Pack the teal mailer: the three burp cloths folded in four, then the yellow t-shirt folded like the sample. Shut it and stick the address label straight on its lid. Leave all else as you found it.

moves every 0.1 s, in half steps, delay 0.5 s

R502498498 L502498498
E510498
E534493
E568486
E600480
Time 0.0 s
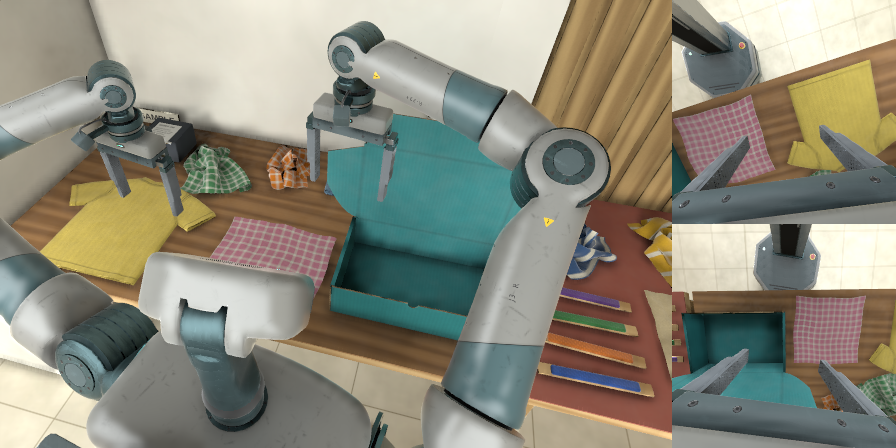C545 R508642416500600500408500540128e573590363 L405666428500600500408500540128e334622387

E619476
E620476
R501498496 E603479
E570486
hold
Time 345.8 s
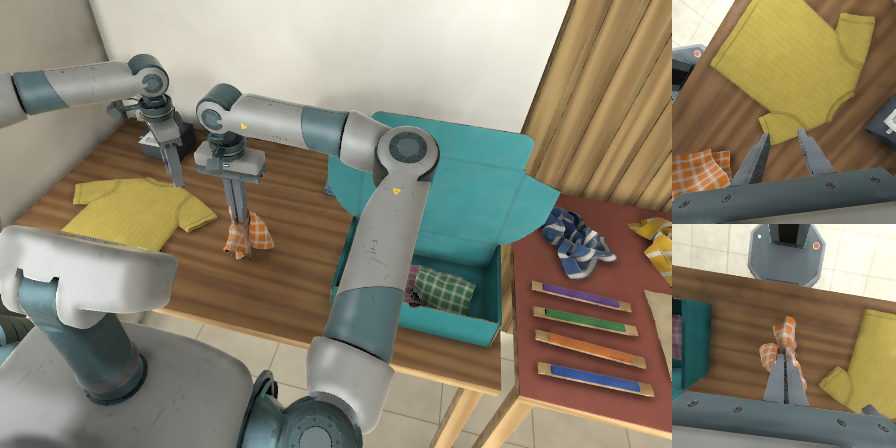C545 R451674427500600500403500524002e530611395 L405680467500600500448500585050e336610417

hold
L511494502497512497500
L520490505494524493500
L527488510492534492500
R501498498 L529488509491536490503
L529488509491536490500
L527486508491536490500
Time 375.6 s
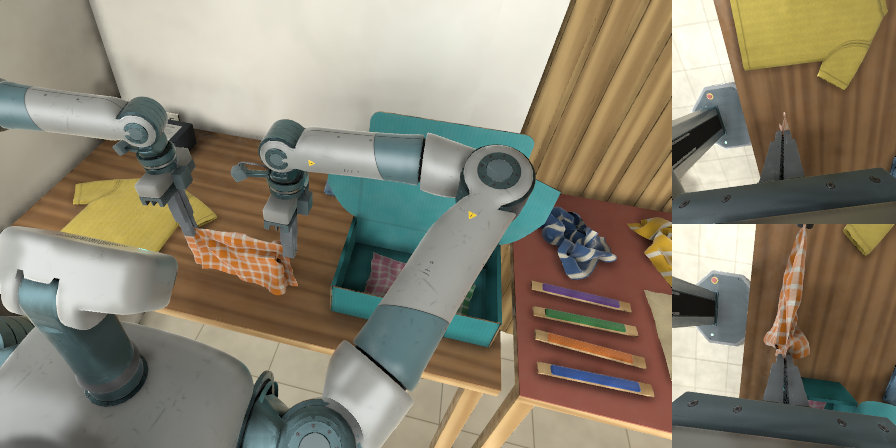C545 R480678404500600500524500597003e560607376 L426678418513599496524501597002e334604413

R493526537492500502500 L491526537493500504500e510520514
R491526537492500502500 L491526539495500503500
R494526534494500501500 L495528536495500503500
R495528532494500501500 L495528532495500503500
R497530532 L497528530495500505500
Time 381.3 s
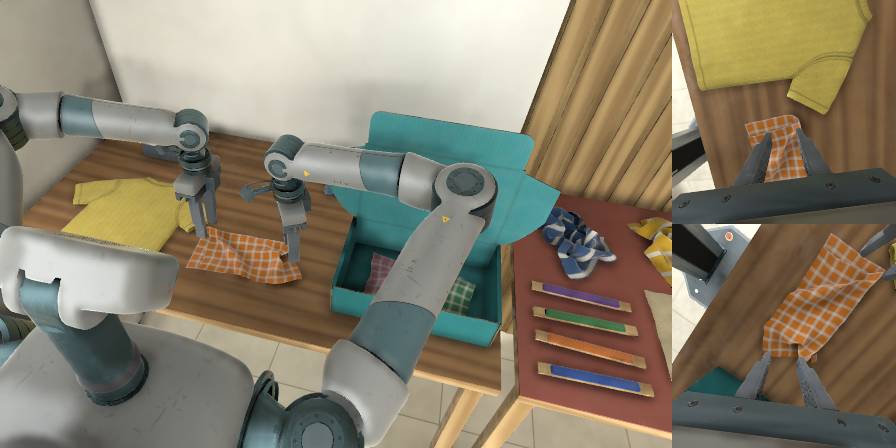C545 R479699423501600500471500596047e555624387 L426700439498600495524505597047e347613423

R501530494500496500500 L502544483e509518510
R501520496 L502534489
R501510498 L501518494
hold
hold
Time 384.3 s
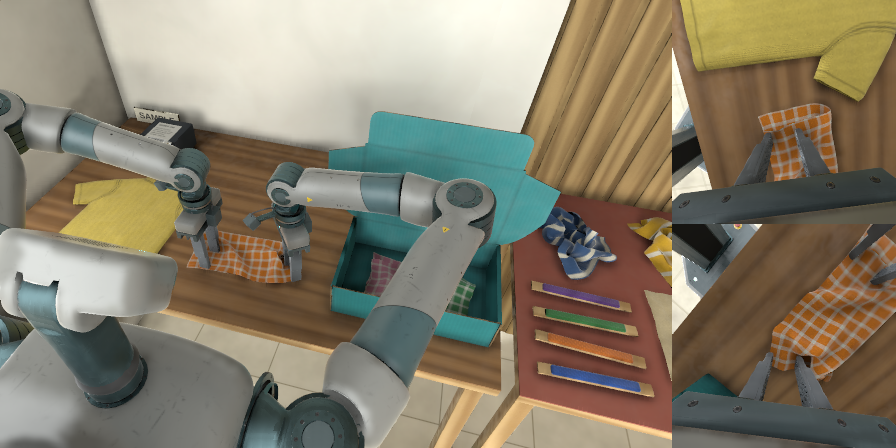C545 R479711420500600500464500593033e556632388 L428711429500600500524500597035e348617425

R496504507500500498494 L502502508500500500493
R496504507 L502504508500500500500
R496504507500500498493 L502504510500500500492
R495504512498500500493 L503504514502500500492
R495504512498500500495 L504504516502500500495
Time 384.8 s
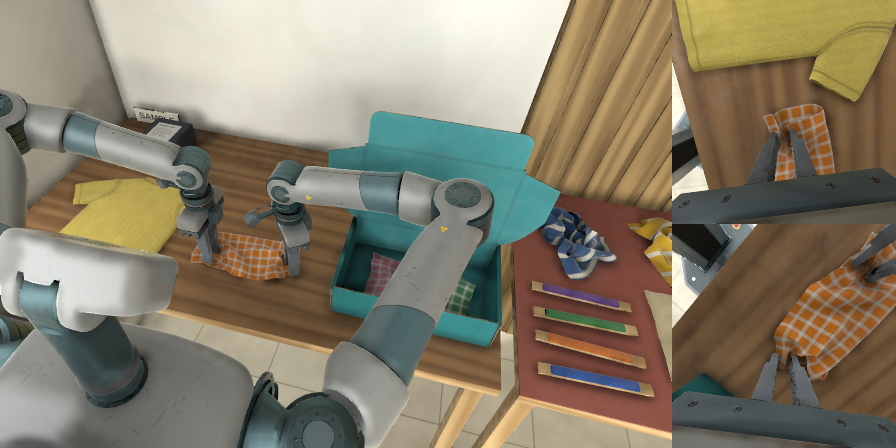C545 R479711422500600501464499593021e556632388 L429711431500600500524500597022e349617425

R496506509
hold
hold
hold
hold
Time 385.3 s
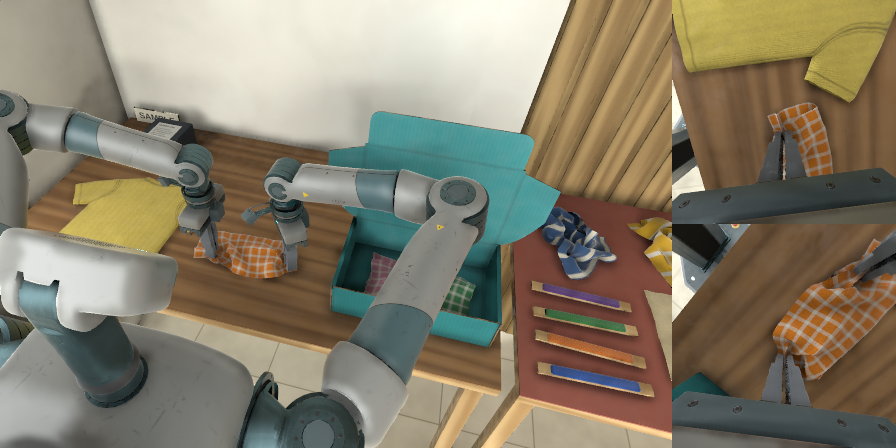C545 R478711424500600500464500593002e554632390 L430711433500600500524500597003e349618426

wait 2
L498502500
L498500500
L498498499500500500510
L499498496500500500506
L498500492500500500503
L497500488
L497500486500500500507
L497500486
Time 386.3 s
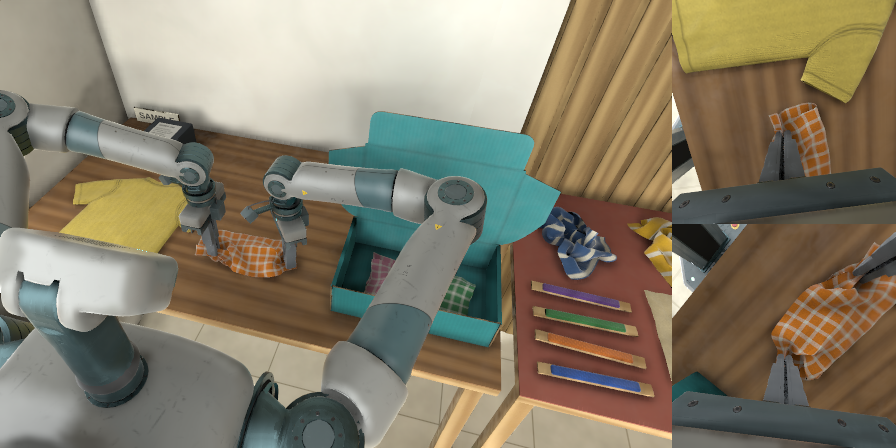C545 R477711425500600500464500593002e553632390 L430711434500600500524500597012e349618426

L497500488500500500508
L497500488
L499500488500500500508
L499500486
L497500488500500500507
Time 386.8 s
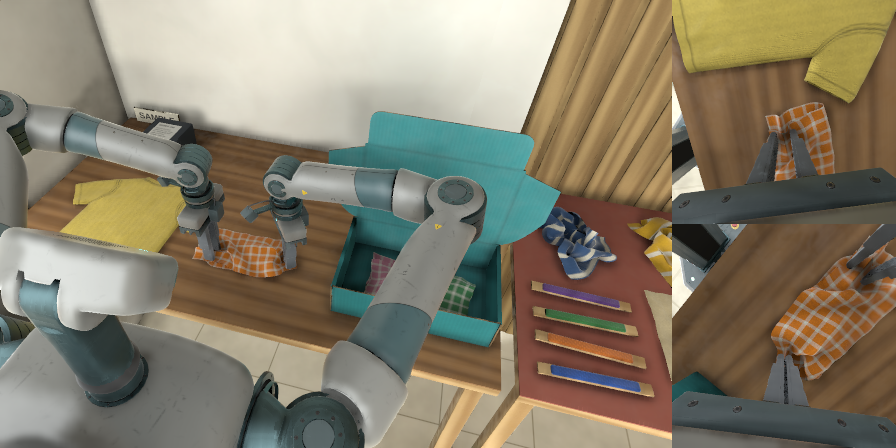C545 R477711425500600500464500593002e553632390 L429711432500600500524500597023e348618426

L497500488
L497500488
hold
hold
hold
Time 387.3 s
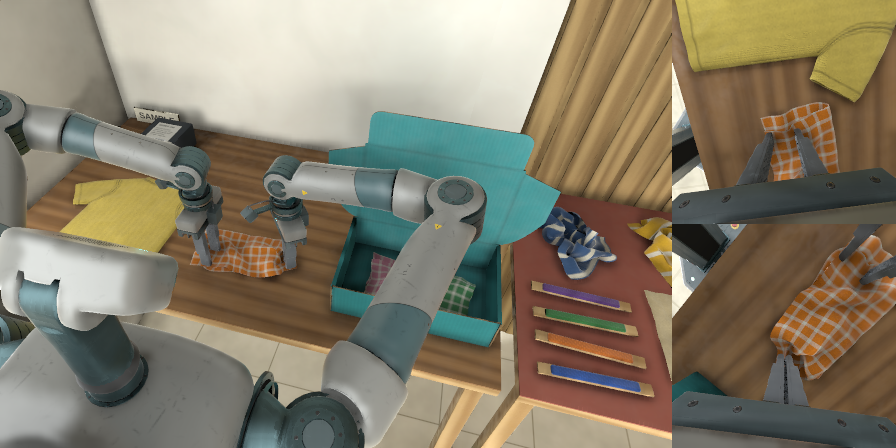C545 R477711425500600500464500593002e553632390 L429711430500600500524500597045e348618425

L495482497500500500494
L488468495500500500490
L478468493500500500490
L467480490500500500472
L460494489
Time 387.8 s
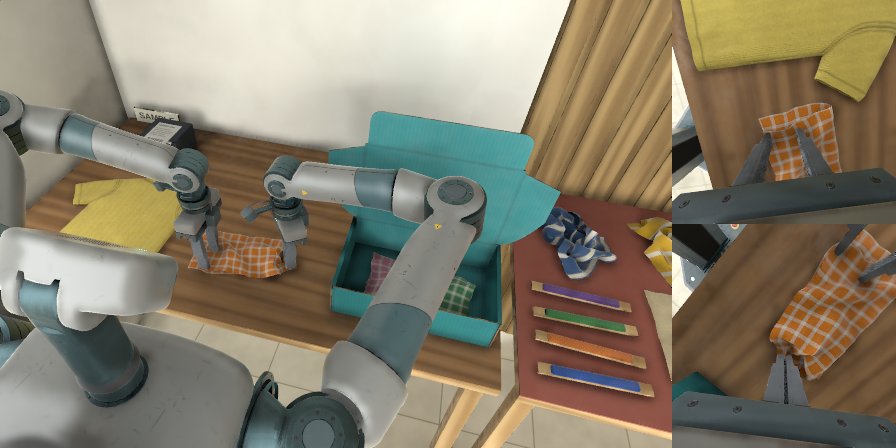C545 R477711425500600500464500593002e553632390 L428711429500600500524500597045e348618425

L460500489
L471508491
L482516492
hold
L497508497
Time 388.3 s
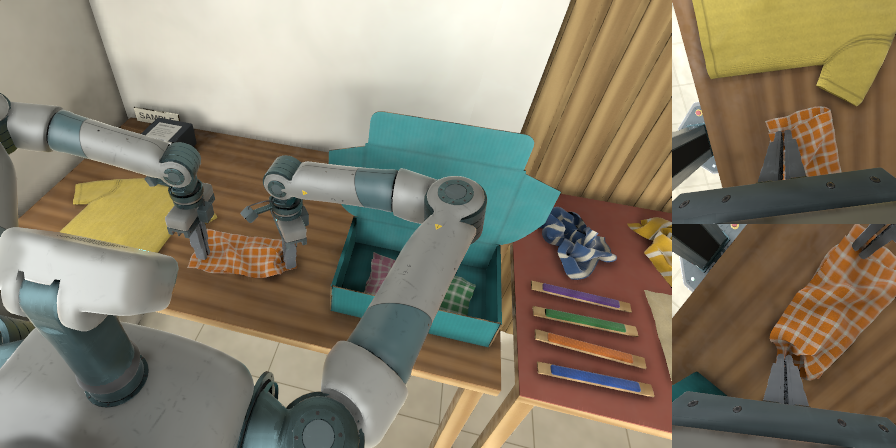C545 R477711425500600500464500593002e553632390 L423707427500600500524500597005e342616422

L500502498
hold
hold
hold
L502504500
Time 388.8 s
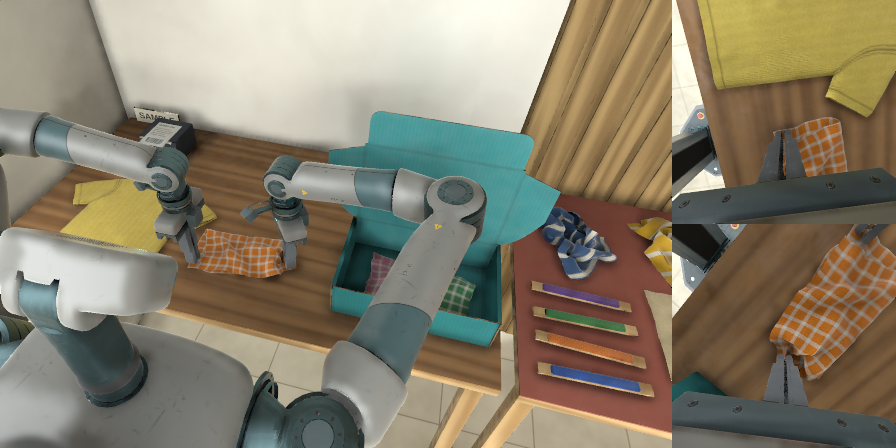C545 R477711425500600500464500593002e553632390 L419709426500600500524500597005e338618421

L502510500
L500514500
L500512498
L500508498
L501506498
L499504506500500500497
L497504523
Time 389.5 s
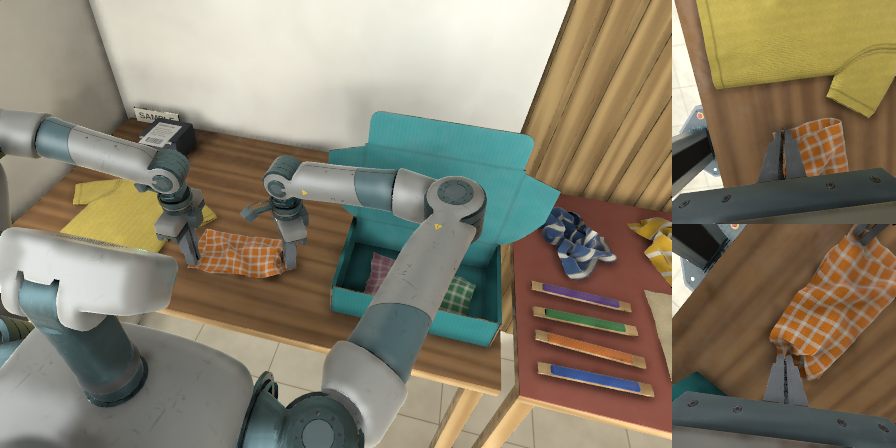C545 R477711425500600500464500593002e553632390 L419711426500600500524500597005e338619422

R501506498500500500500 L497502540500500500507
L495502548
L496502550
L494502551
L496502552
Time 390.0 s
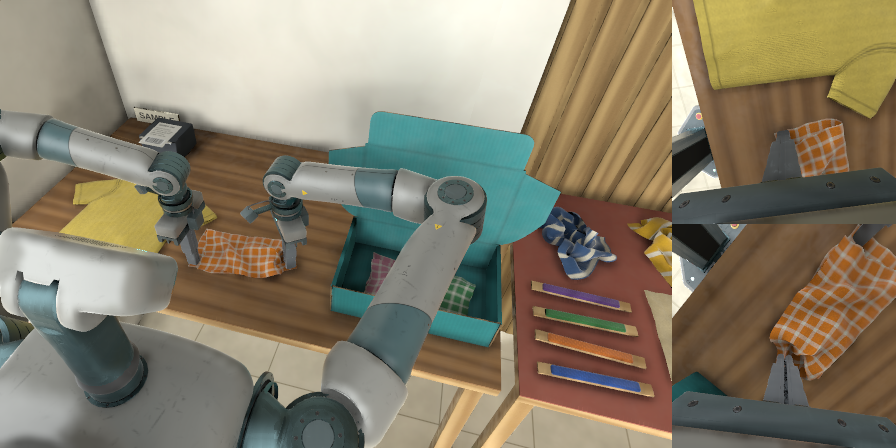C545 R477711425500600500464500593002e553632390 L419711427500600500524500597000e338620422

L496502552
L496502544
hold
hold
hold
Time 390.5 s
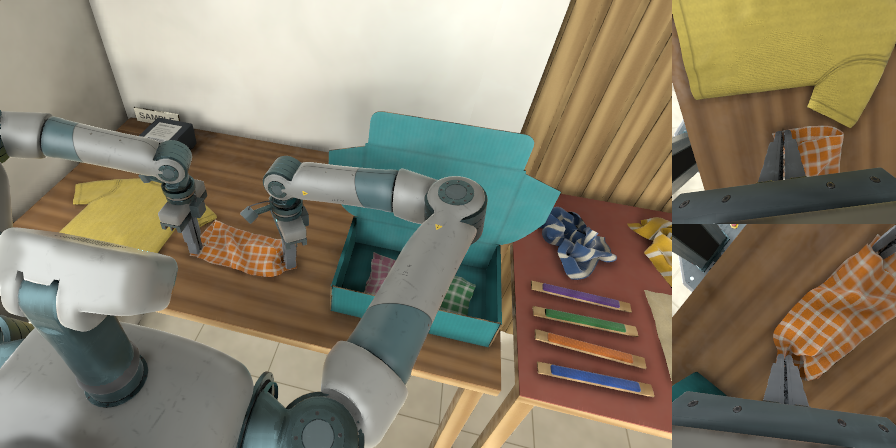C545 R477711425500600501464500593002e554632390 L418711438500600500524500597004e338622422

L500502500
hold
hold
L504480501500490502506
L507464502500480502517
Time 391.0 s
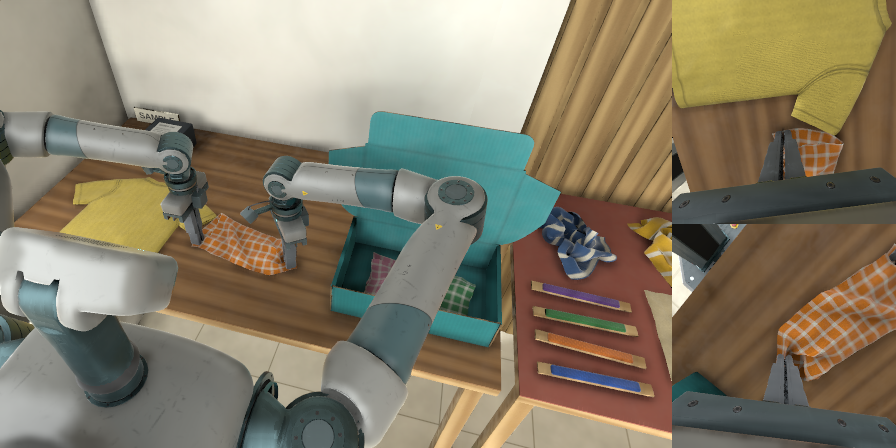C545 R477711425500600501464500593002e554632390 L418711443500600500524500597004e338623423

L514462505500470502500
L516476506500466500511
L518490508500466500500
L518496508500466500510
L518496508500464500500e524490506
L516498506500466500500
L512508505502472500500
L507518502500480500500
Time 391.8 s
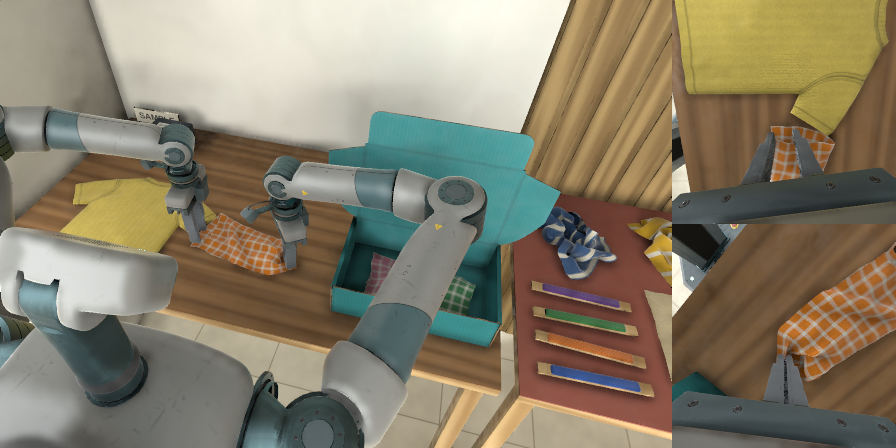C545 R477711425500600500464500593002e554632390 L420706445500600500508500600032e340620423

L502518500
hold
hold
hold
hold
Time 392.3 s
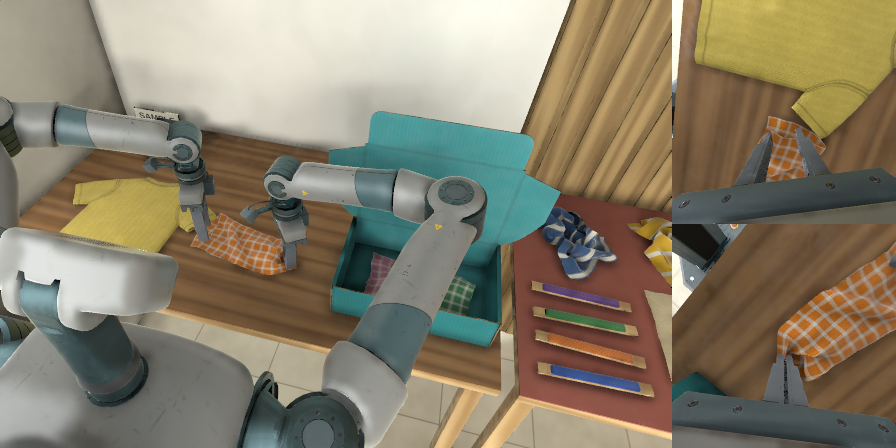C545 R477711425500600500464500593002e554632390 L423707446500600500484500599042e344619424

L502504500
L502516500
L500520500
L500518498
L500512498
hold
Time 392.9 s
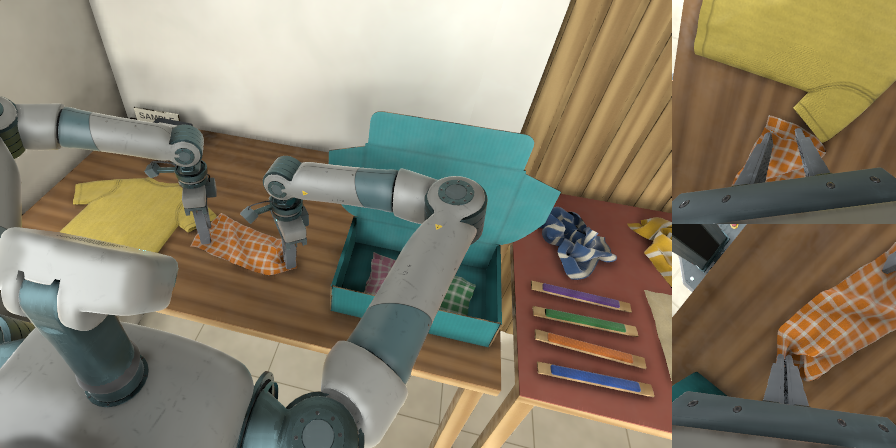C545 R477711425500600500464500593002e554632390 L423709446500600500481500598042e344619424

L501508496502500500511
L502506491
L502506485500500502517
L502504483500500502500
L502504481500500502510
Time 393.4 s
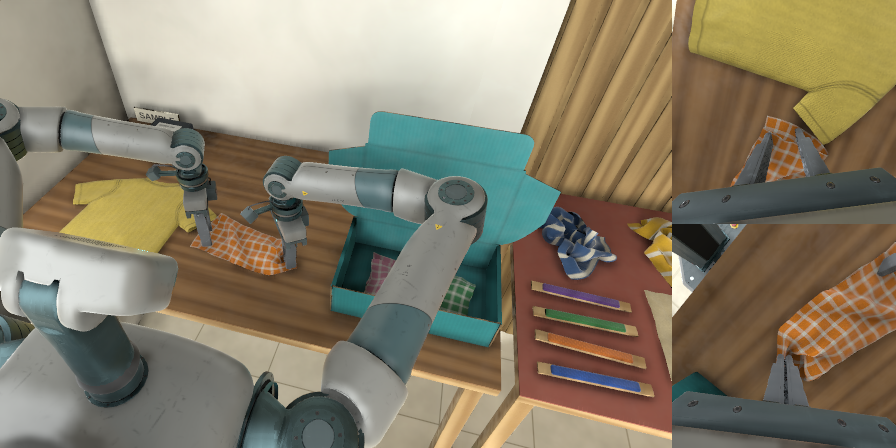C545 R477711425500600501464499593002e554632390 L423711446500600500481500598042e344621425

L502504481
L502504483502500500511
L504504483
L504504483500500500511
L504504483
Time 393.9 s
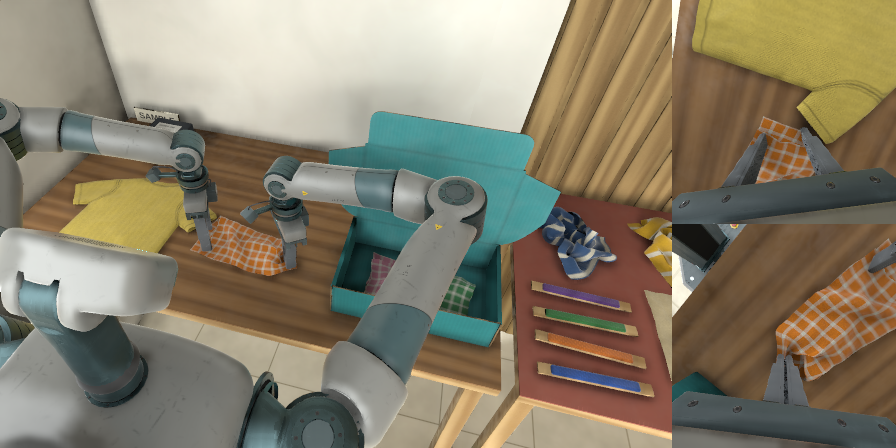C545 R477711425500600500464500593002e554632390 L423711444499600500481500598072e344621425

L502504483500500502510
L502504481
L502504481502500501511
L502504483
L502504485
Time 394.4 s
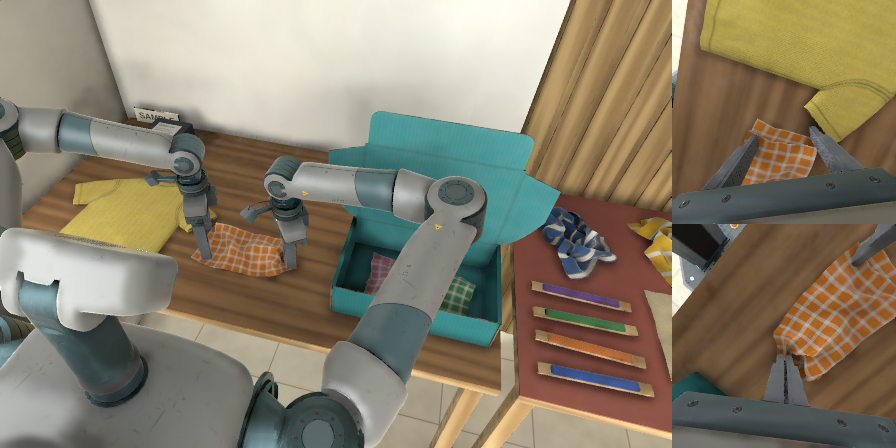C545 R477711425500600500464500593002e554632390 L424711441500600499481501598093e344620425

hold
hold
hold
hold
L501474496502492500496
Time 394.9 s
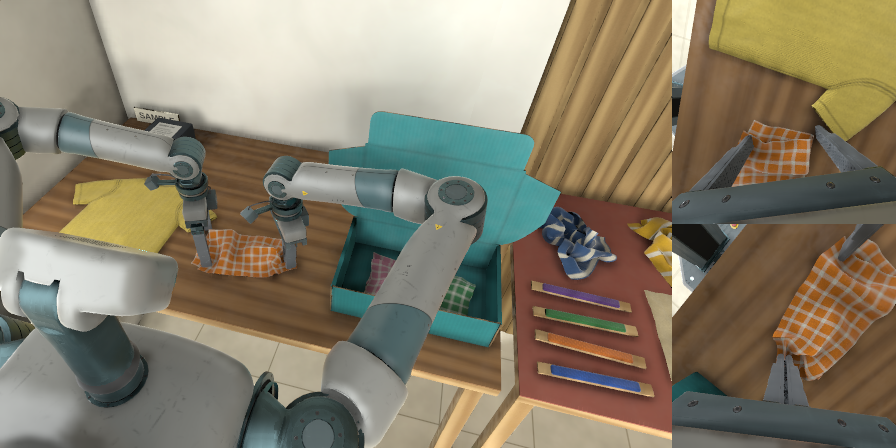C545 R477711425500600500464500593002e554632390 L424711438500600500480500598114e344620425

L502452493502482500490
L504446493502470500500
L505462488502464500493
L505480486500460500500
L506486484500460500494e512482497
L508488482500458500500e512480497
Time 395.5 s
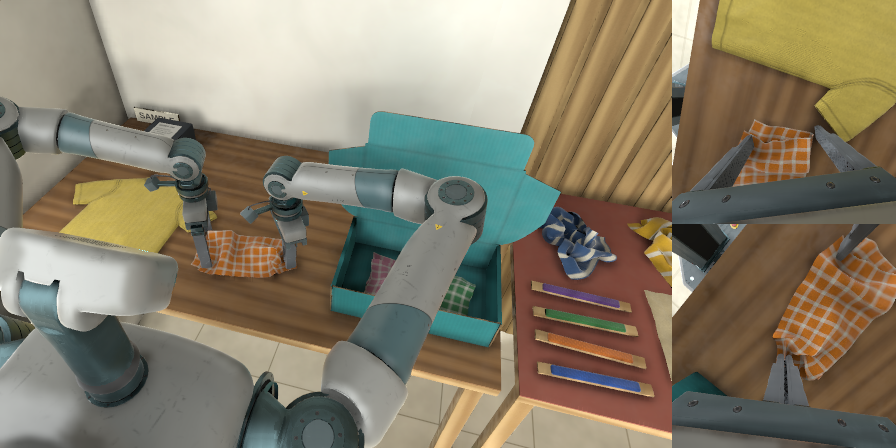C545 R477711425500600500464500593002e554632390 L425710437500600500478500598103e344618424

L509490477500458500493e514480497
L510492475500458500500
L510494473500460500494
L511494470500460500500
L513496468500460500493
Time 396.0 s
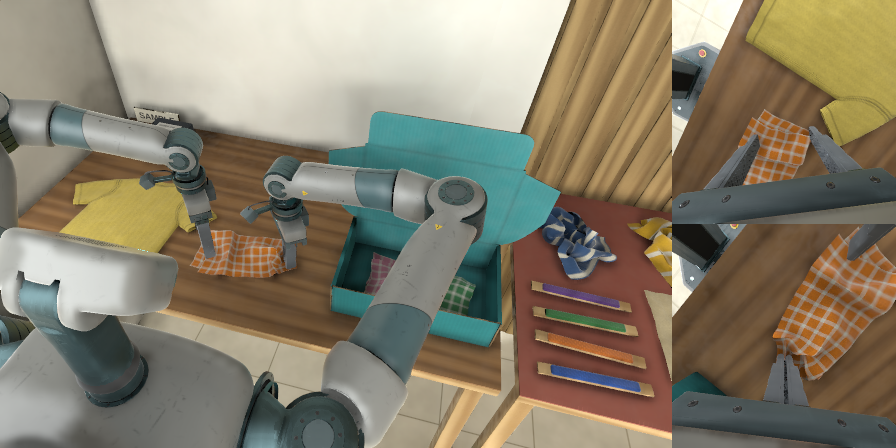C545 R477711425500600500464500593002e554632390 L426703435500600500453500588091e345614423

L514496464500460500500
L513496462500460500494
L515496459500460500500
L516496457500460500493e524478498
L518498454498460500500e529476499
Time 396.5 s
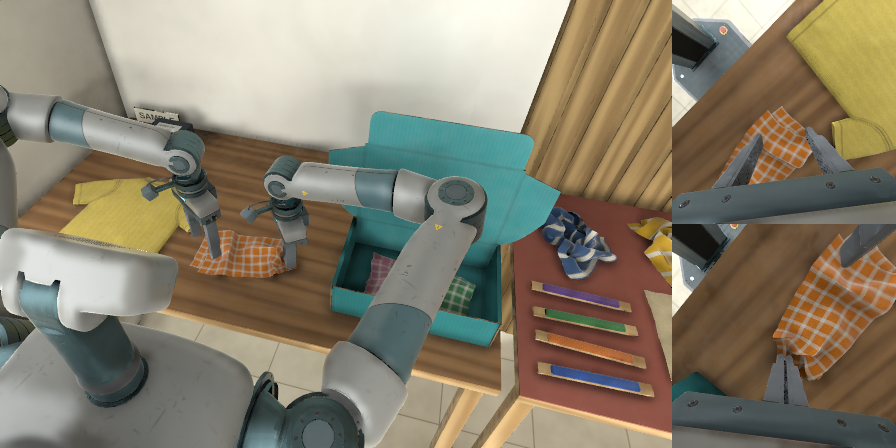C545 R477711425500600500464500593002e554632390 L428702430500600501429500571070e347610422

L518498454500460500500
L512498466500472500500
hold
hold
hold
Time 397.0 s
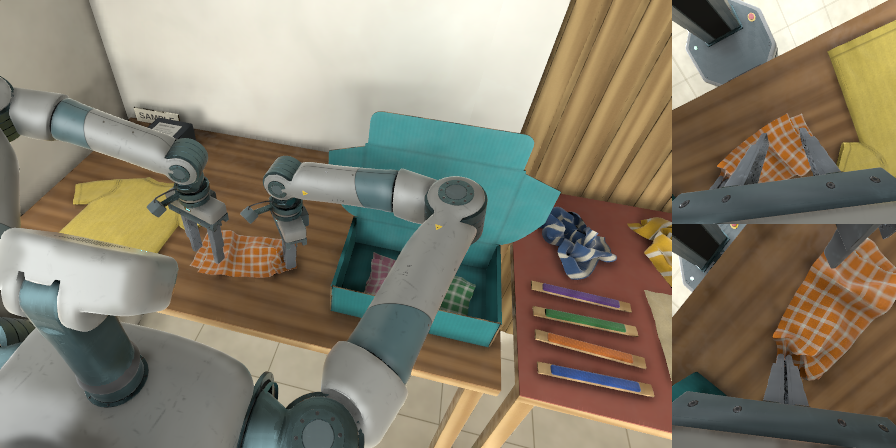C545 R477711425500600500464500593002e554632390 L431701422500600501412499547058e351606421

hold
hold
L501516494498494500500
L500532492498486499500
L502546489498480499500
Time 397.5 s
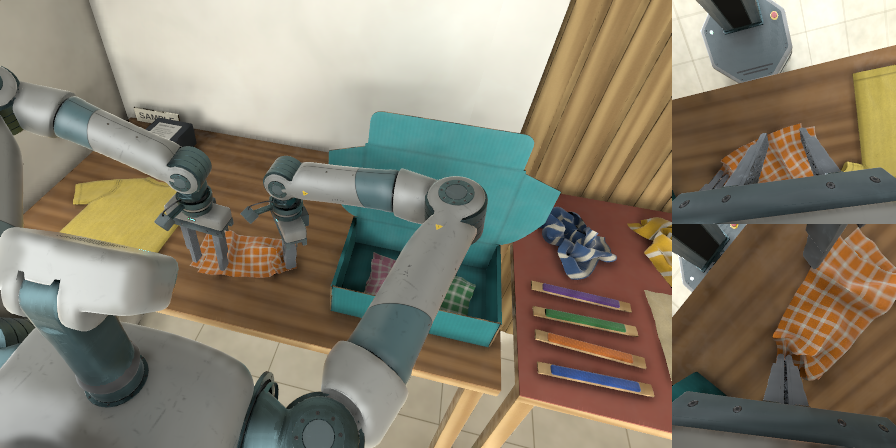C545 R477711425500600500463500593002e554632390 L433701417500600501405499533058e354603421

L502546489500480498500
L502532493500486500500
L501516496
hold
L500500498
hold
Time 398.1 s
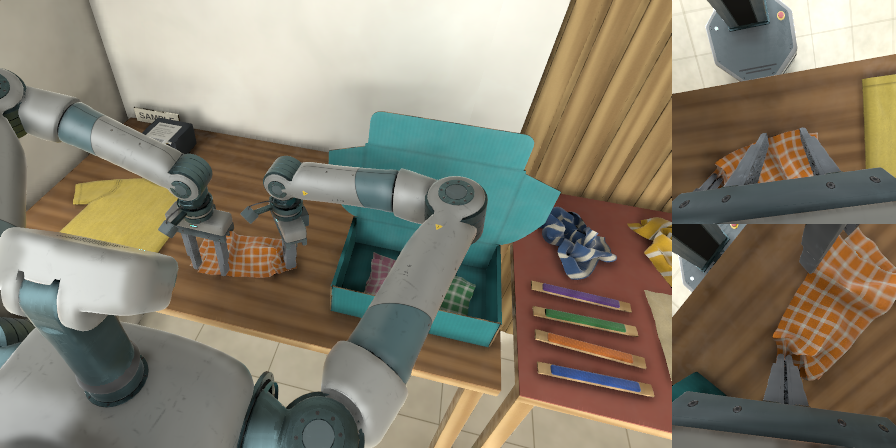C545 R477711425500600500463500593002e554632390 L433707416500600499403500524058e355607423

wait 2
L500502498
L500508498
L498512499
L500514500
L500512500
L500512500500500500490
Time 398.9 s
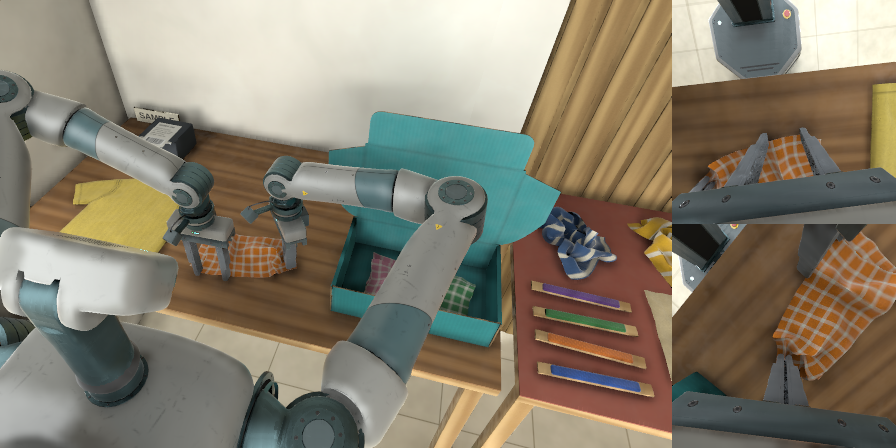C545 R477711425500600500463500593002e554632390 L433710415500600499402500521058e356608424

L500508500
L500506500
hold
L500504498500500498492
hold
